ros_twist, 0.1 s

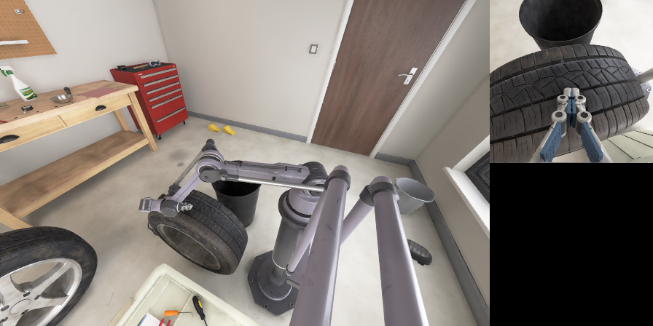R 519 75 673, -13 -62 -77, -97 25 -4, 0. Camera 36 403 1396, 33 -69 -64, -90 -43 0

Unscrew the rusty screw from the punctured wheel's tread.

twist: {linear: {x: -0.008, y: -0.004, z: 0.030}, angular: {x: -0.03, y: 0.04, z: -0.03}}
gripper: {position: 0.015}
